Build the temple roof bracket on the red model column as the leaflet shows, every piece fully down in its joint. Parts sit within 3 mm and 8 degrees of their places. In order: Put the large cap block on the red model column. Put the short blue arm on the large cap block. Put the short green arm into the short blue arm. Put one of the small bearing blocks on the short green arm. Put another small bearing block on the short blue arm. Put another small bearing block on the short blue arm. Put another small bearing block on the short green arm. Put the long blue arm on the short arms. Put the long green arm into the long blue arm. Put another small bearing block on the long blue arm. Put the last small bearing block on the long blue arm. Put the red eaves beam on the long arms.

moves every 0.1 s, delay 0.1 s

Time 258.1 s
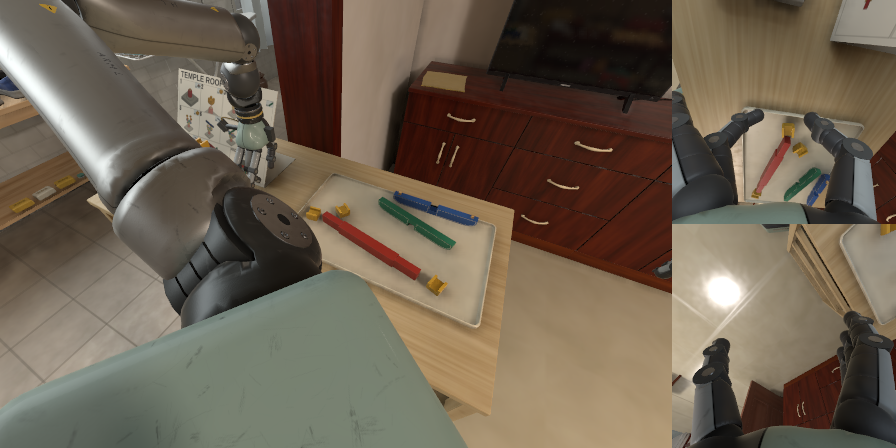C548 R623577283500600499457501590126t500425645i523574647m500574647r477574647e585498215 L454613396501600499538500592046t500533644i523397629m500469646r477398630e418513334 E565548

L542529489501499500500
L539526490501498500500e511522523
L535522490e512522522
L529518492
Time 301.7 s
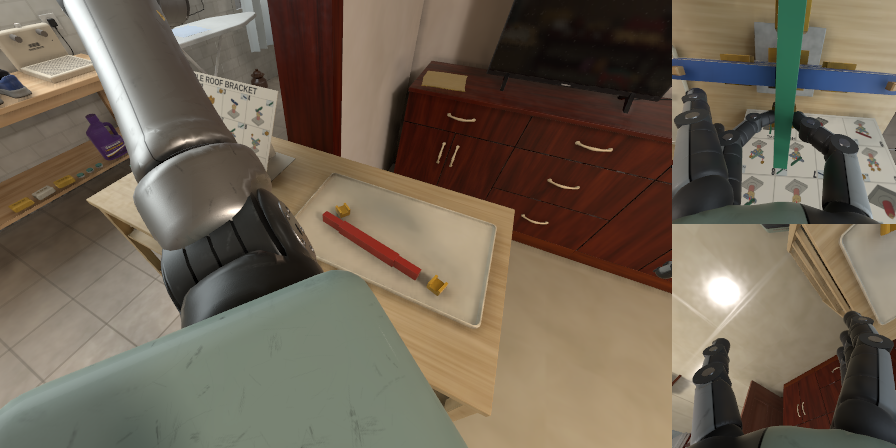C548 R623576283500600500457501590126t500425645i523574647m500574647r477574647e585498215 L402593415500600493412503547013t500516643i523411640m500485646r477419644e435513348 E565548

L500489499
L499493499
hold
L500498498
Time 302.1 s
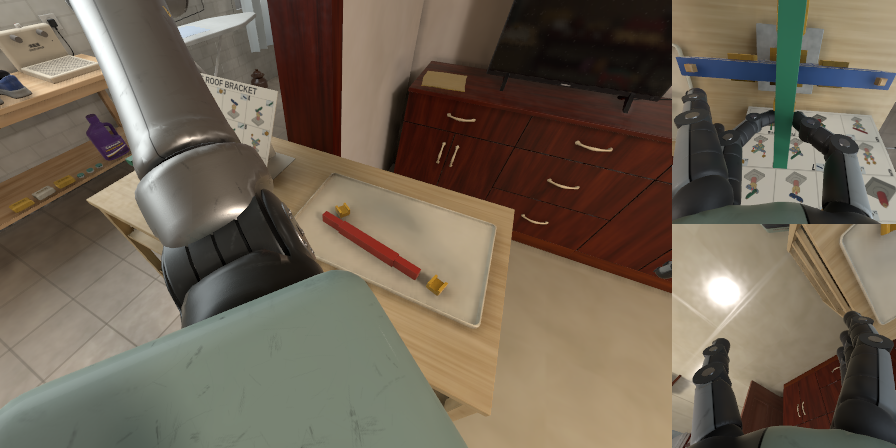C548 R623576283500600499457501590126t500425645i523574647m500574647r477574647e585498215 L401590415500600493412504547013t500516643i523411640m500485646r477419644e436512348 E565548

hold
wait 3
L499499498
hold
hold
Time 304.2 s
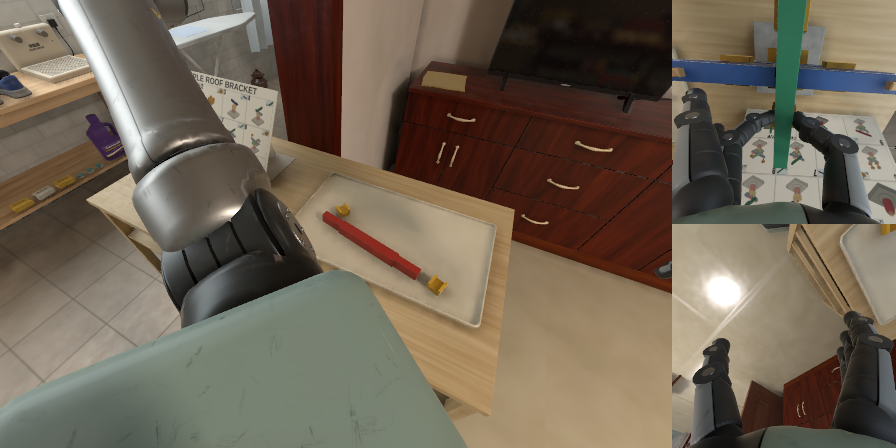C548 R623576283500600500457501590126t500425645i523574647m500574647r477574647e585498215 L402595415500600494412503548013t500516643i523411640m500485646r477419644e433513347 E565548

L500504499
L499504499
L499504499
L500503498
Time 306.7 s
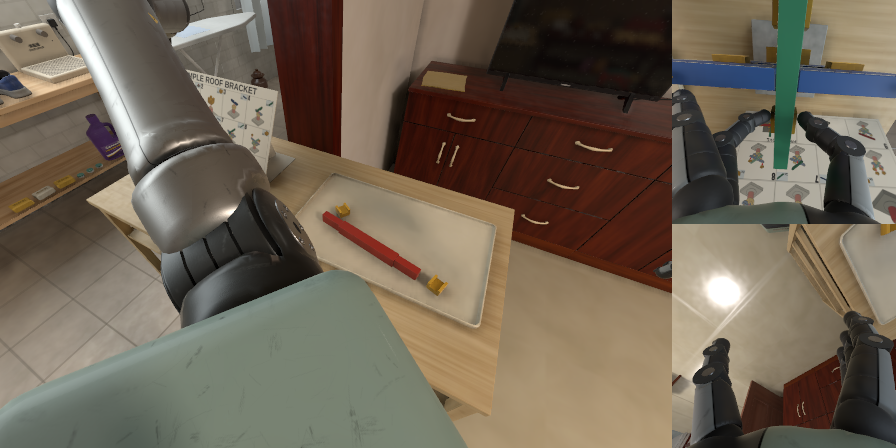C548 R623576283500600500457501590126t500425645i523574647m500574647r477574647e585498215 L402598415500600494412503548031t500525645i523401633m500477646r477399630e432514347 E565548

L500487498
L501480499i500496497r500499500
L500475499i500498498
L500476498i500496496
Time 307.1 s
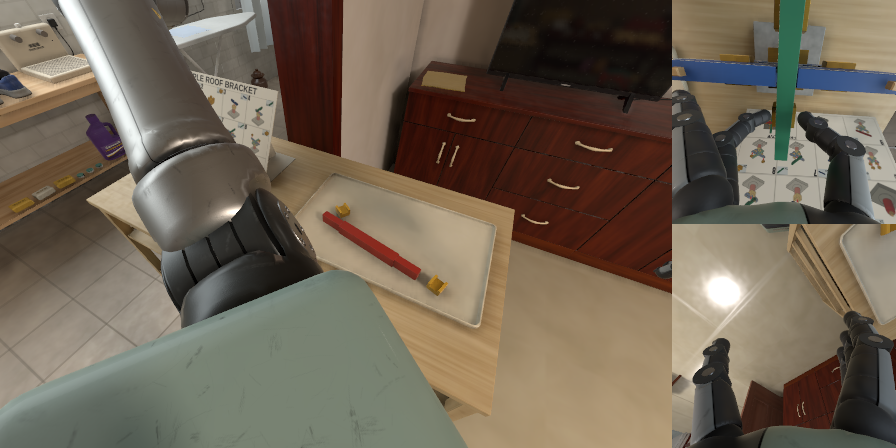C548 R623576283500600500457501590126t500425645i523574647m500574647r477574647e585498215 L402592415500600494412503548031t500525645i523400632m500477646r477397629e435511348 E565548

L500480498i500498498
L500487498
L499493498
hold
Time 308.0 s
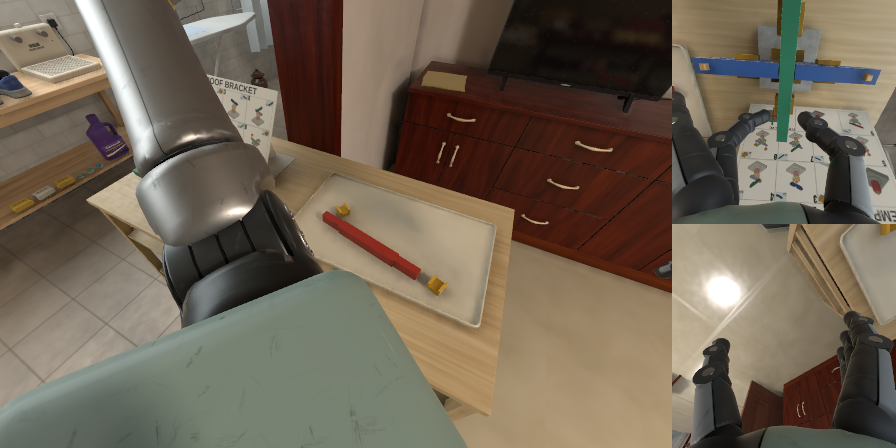C548 R623576283500600499457501590126t500425645i523574647m500574647r477574647e585498215 L401585415500600494412503548031t500525645i523397629m500477646r477397629e438509348 E565548

B472515500
B462520499
B458522499
B462520500
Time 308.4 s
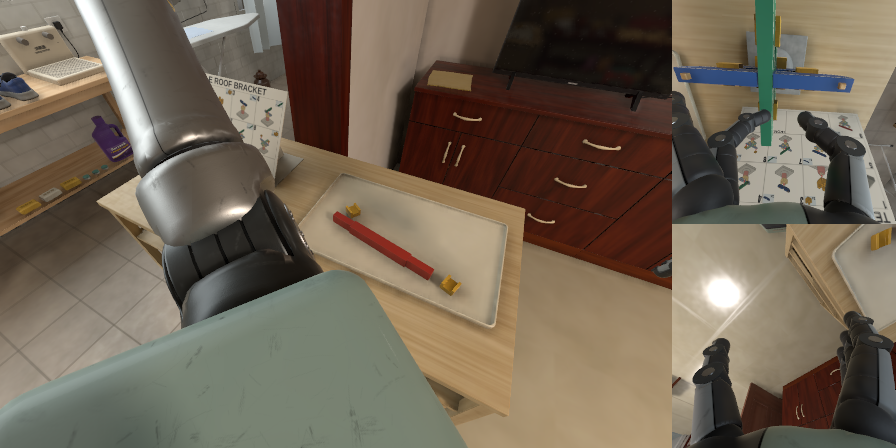C548 R621576283500600500457500590126t500425645i523574647m500574647r477574647e583498215 L400585415500600494412503547031t500525645i523397629m500477646r477397629e436510348 E565548

B475513500
B489506500
hold
hold
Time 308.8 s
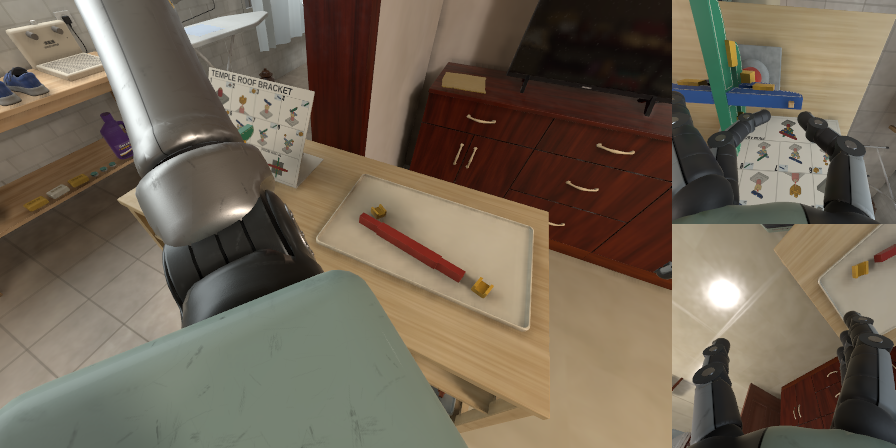C548 R624576282501600500457501590126t500425645i523574647m500574647r477574647e587498215 L402585415501600494412503548031t500525645i523397629m500477646r477397629e440508347 E565548

L501500499
hold
hold
hold
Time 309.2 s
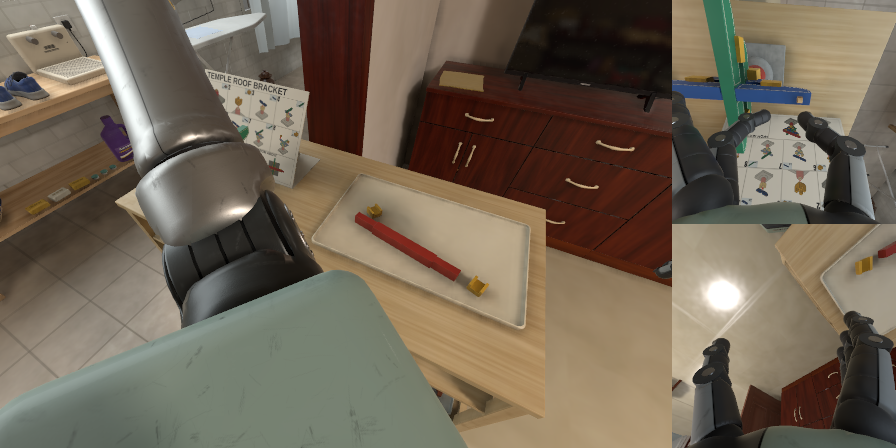C548 R622577283500600500457500590126t500425645i523574647m500574647r477574647e584498215 L401585415500600494412503548031t500525645i523397629m500477646r477397629e437509348 E565548

hold
hold
hold
L502500497500501500500t500502500m500497500
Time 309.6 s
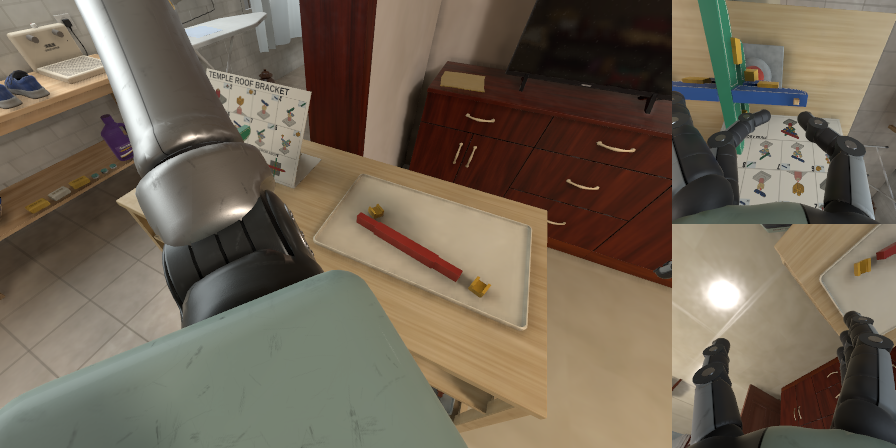C548 R623576283500600500457501590126t500425645i523574647m500574647r477574647e585498215 L402585415500600494412503548031t500525645i523397629m500477646r477397629e438509348 E565548

L506500494500502500500t500506500m500494500
L514500491501504499500t500508500m500492500
L522499487501507499500
L530499483501509499500
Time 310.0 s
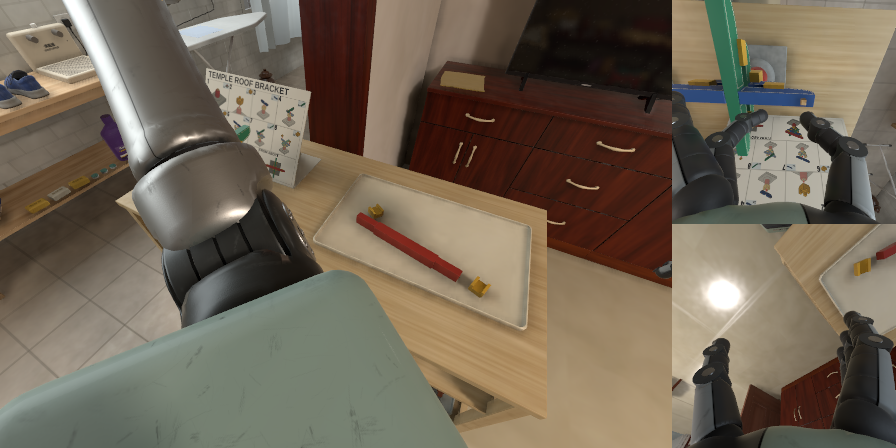C548 R623576283500600499457501590126t500425645i523574647m500574647r477574647e585498215 L406585413501600495415503552042t500530645i523397629m500471646r477397629e434504342 E565548

L537500480501511499500
L543500478501513499500
L546500477501514499500
L548501476501514498500
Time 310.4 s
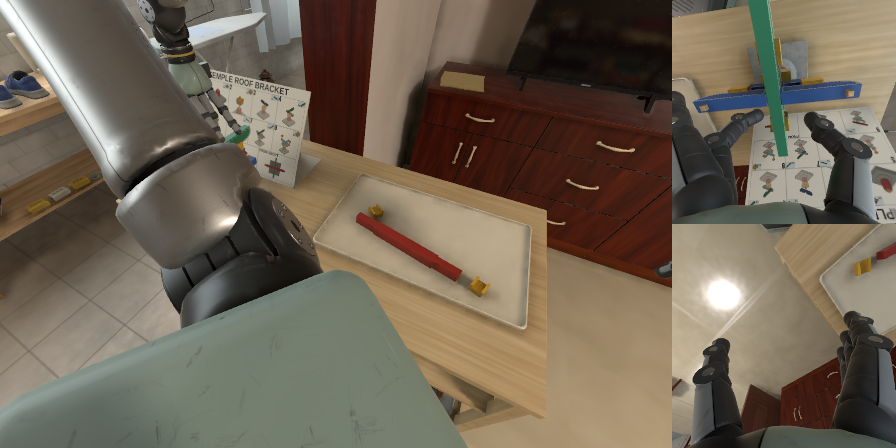C548 R623576283500600499457501590126t500425645i523574647m500574647r477574647e585498215 L423585404500600497425503566047t500533645i523397629m500469646r477397629e427498330 E565548

L549501475500514498500
L547500476500514498500
L548500476500515497500
L547502476500514497500
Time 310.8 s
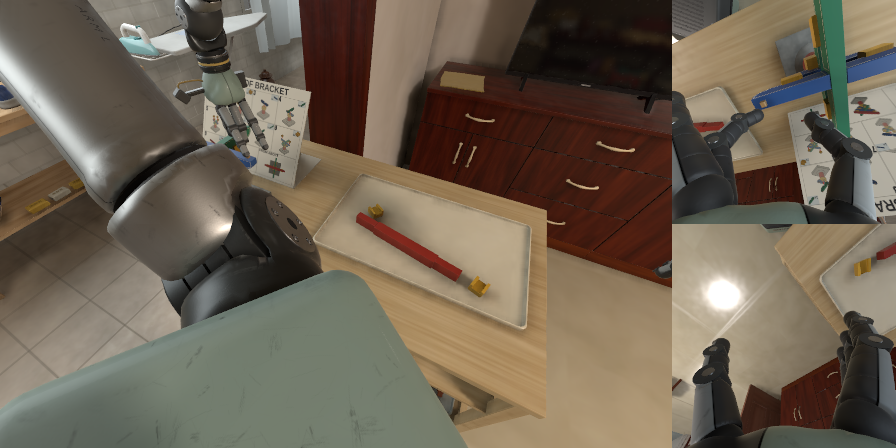C548 R623576283500600499457501590126t500425645i523574647m500574647r477574647e585498215 L445586394502600498442503581047t500533645i523397629m500468646r477397629e424496323 E565548

L548504475500514498500
L547508476501514498500
L547513477500514498500
L546516478500514498500
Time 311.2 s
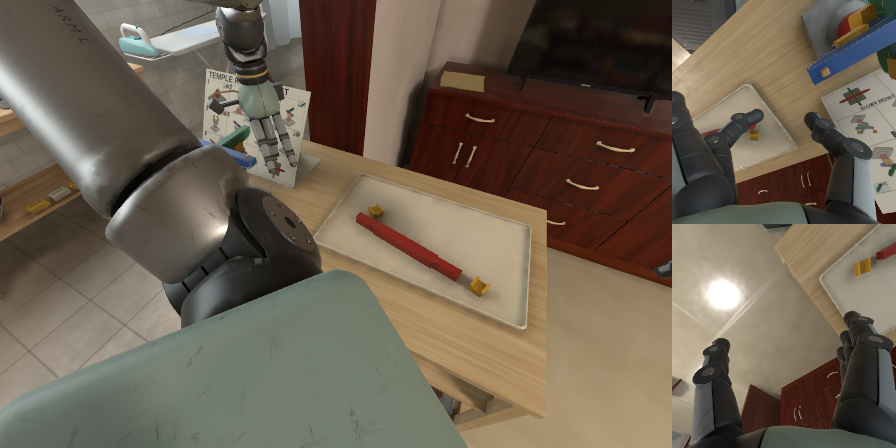C548 R623576283500600499457501590126t500425645i523574647m500574647r477574647e585498216 L463588385503600498458503591047t500533645i523397629m500468646r477397629e423497323 E565548

L546516477500514497500
L545516477500514497500
L546516477500514498500
L545516477500514498500
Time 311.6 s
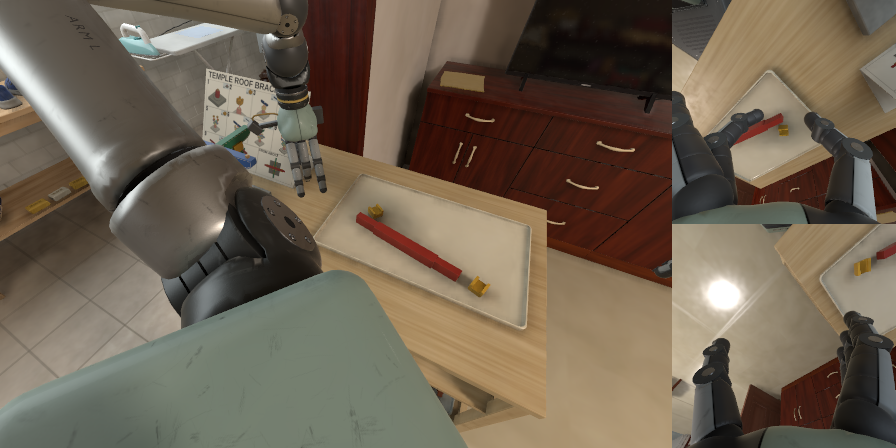C548 R622576283500600499457501590126t500425645i523574647m500574647r477574647e585498215 L486596374506600497481504598047t500533645i523397629m500468646r477397629e426502333 E565548

L546516477500514498500
L545516477500513498500
L545516477500513498500
L546516477500514497500
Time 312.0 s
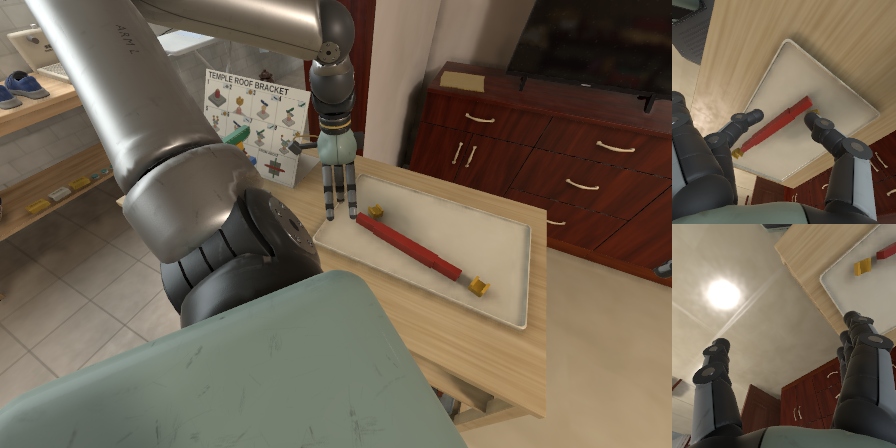C548 R622576283500600500457501590126t500425645i523574647m500574647r477574647e585498215 L504603366507600496499504600047t500533645i523397629m500468646r477397629e432506342 E565548

L545515477499514498500
L541514479499513498500
L538513481500511498500
L538513481500511498500e542498514
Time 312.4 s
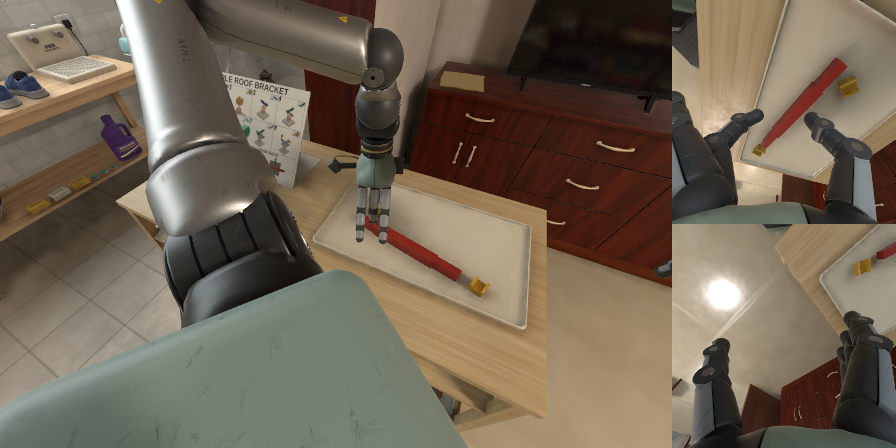C548 R622576283500600499457501590126t500425645i523574647m500574647r477574647e584498215 L523610356508599493520505598047t500533645i523397629m500468646r477397629e446514356 E565548

L541514479499512498500e549488508
L544514478499513498500
L546515477500514498500
L546516477499514497500
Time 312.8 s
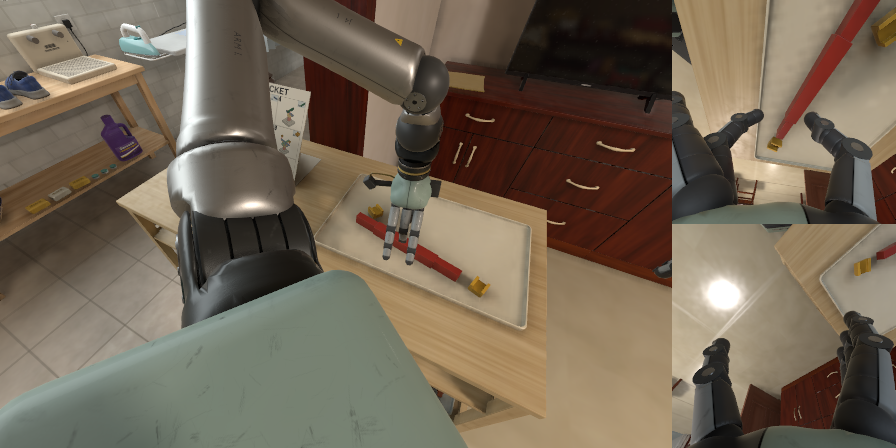C548 R622576283500600500457501590126t500425645i523574647m500574647r477574647e584498215 L543617347508599491540505592047t500533645i523397629m500468646r477397629e474509360 E565548

L546516477499514497500
L545515478499514498500
L544514478499514498500e553507493
L541513480499512498500e543515496
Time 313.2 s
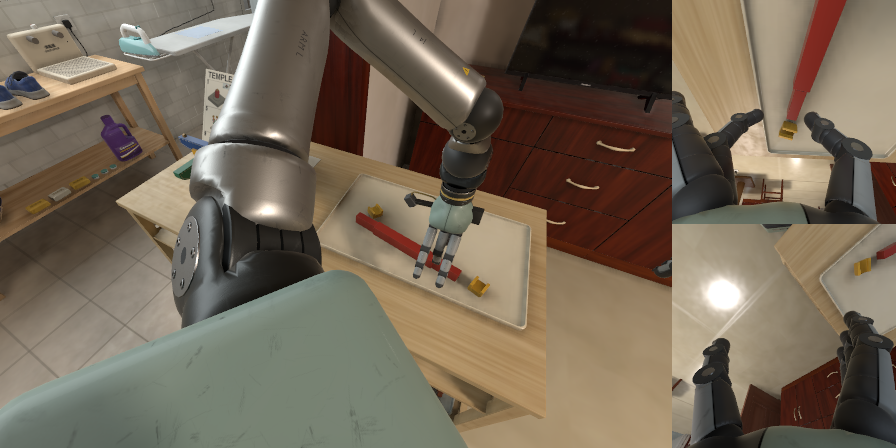C548 R622576283500600499457501590126t500425645i523574647m500574647r477574647e584498215 L563625337508599487558506581047t500533645i523397629m500468646r477397629e499510357 E565548

L535512483499511498500
L530510485499509498500
L524506487500507498500
L517505490500505499500e518511497
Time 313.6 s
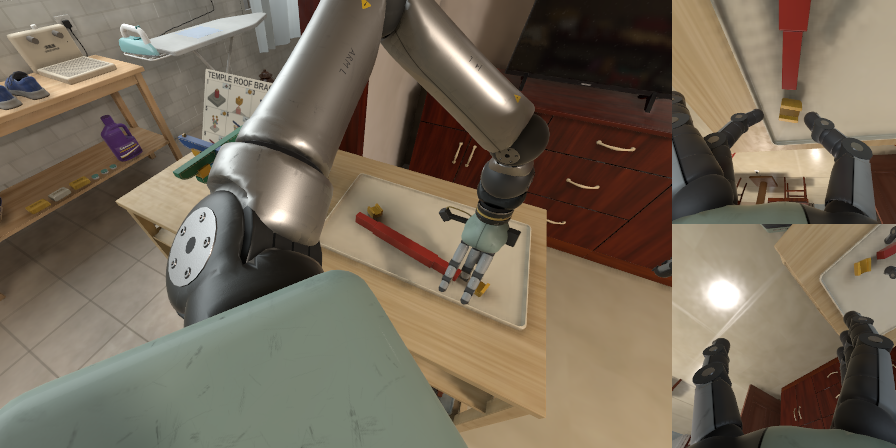C548 R622576283500600499457501590126t500425645i523574647m500574647r477574647e584498215 L577630331508598484569506572047t500533645i523397629m500468646r477397629e510513355 E565548

L511503494500503499500e510513502
L505502497500502499500e505509502
hold
hold
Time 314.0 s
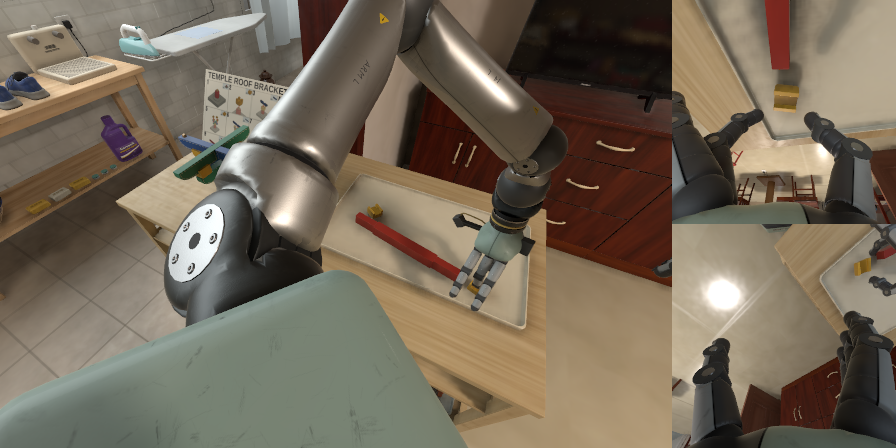C548 R622576283500600499457501590126t500425645i523574647m500574647r477574647e584498215 L582632328508598484573505568047t500533645i523397629m500468646r477397629e515517354 E565548

L499498499500500500500
hold
L500499499
hold
hold
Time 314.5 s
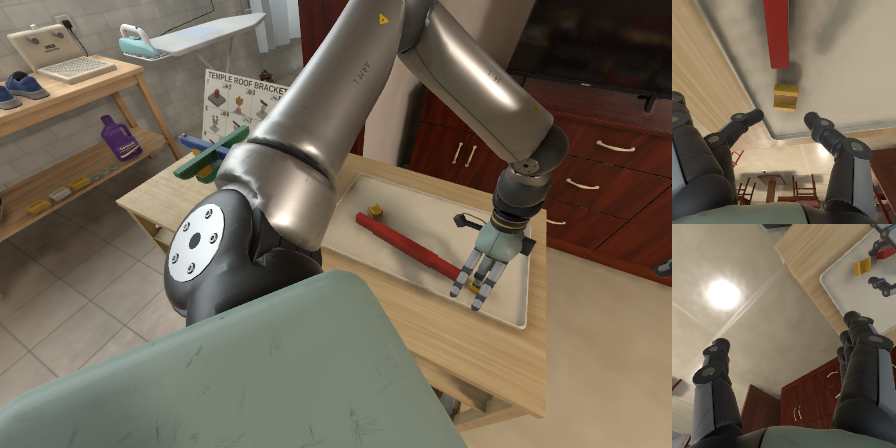C548 R622576283500600500457501590126t500425645i523574647m500574647r477574647e584498215 L583632328508598484573505568047t500533645i523397629m500468646r477397629e515517354 E565548

hold
hold
L499499499
L499499500
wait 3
L500501498
L500505498
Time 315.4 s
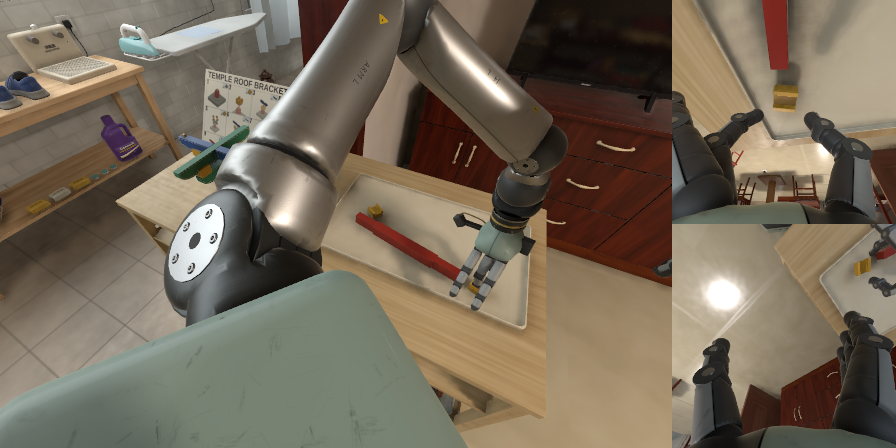C548 R622576283500600500457501590126t500425645i523574647m500574647r477574647e584498215 L583632328508598484573505568047t500533645i523397629m500468646r477397629e515517354 E565548

L500511498
L499515498
L499517499
L500515499t500498500m500501500
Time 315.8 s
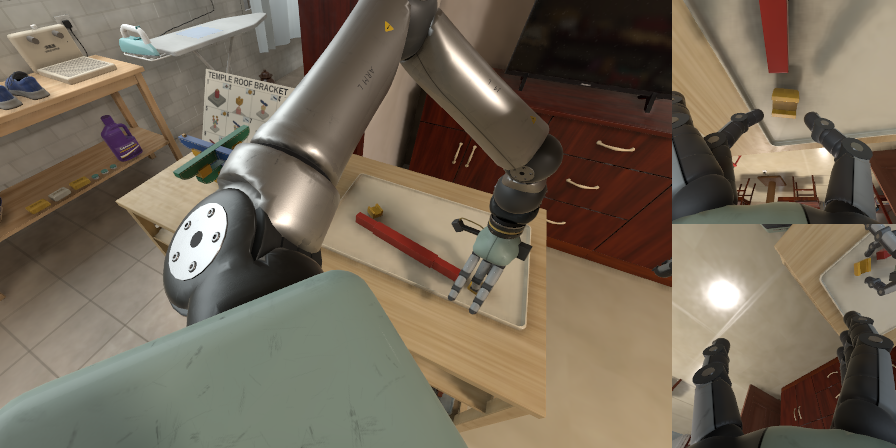C548 R622576283500600500457501590126t500425645i523574647m500574647r477574647e584498215 L583637328508598484573505568047t500533645i523397629m500468646r477397629e518521355 E565548

L499513499t500495500m500505500
L499510499t500491500m500508500
L499506499t500493500
L500503499t500492498i500502502m500511498r500501501
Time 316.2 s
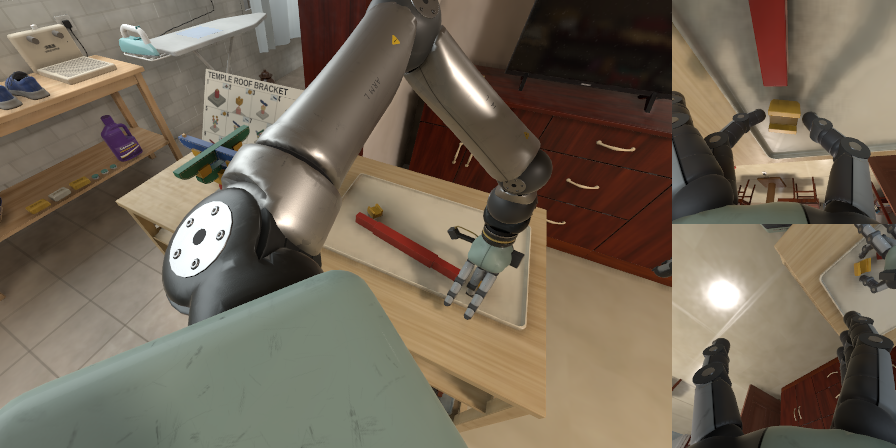C548 R622576283500600500457501590126t500425645i523574647m500574647r477574647e584498215 L583643328508598484573505568037t500528645i523397629m500474646r477397629e519523355 E565548

Lt500499500i500500501m500500501r500501500
Lt500499500m500500501
Lt500488497i500502502m500517495r500502501
Lt500477492i500505504m500534484r500504504
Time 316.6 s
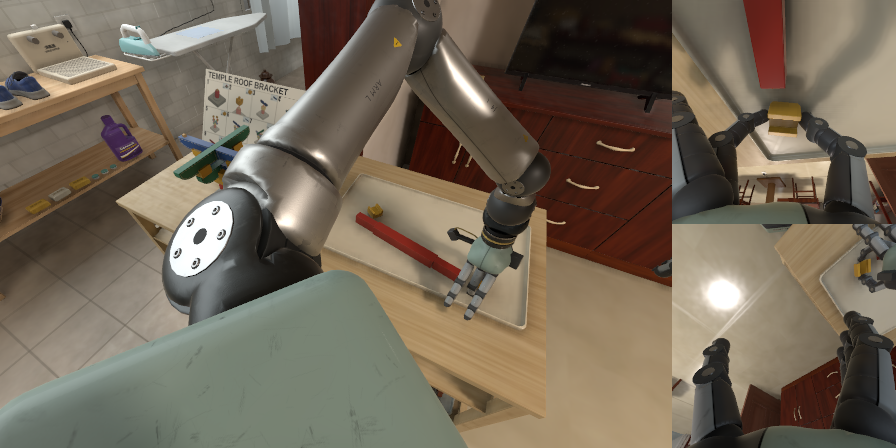C548 R622576283500600500457501590126t500425645i523574647m500574647r477574647e584498215 L583643328508598484573505568033t500526644i523397629m500476647r477399630e520524355 E565548

Lt500471487i500507506m500541477r500505504
Lt500474489i500507506m500536481r500506505
Lt500475490i500506505m500534484r500506505
Lt500477491i500506505m500532485r500507505
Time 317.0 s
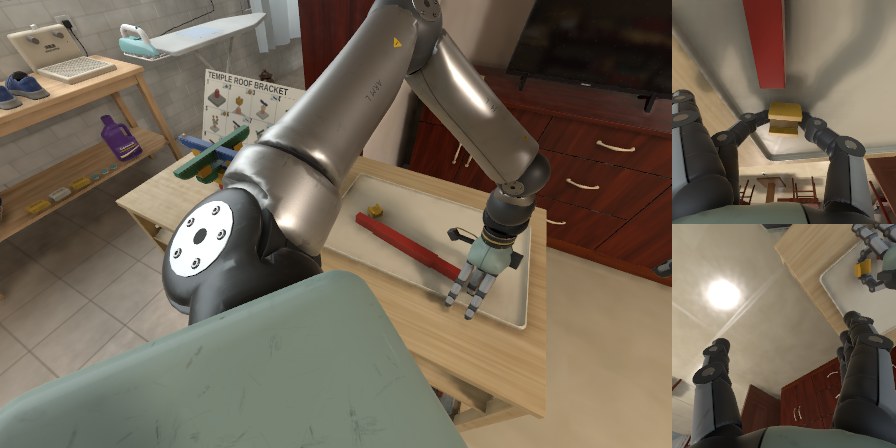C548 R622576283500600500457501590126t500425645i523574647m500574647r477574647e584498215 L583643328509598484573505568027t500524644i523404635m500479646r477404634e520524355 E565548

Lt500478492m500531486
Li500504502m500530486r500507504
Lt500479492i500503502m500530487r500507504
Li500504502m500529487r500507504
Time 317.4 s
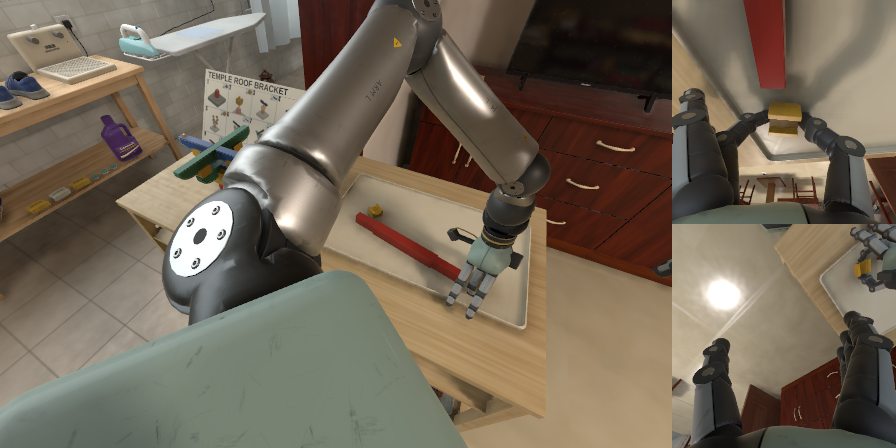C548 R622576283500600500457501590126t500425645i523574647m500574647r477574647e584498215 L583643328508598484573505568028t500524644i523411640m500479646r477412640e520524355 E565548

Lt500480493i500505503m500529488r500507504
L499496498i500504502r500506503
L499491498i500504502m500528488
L499482499
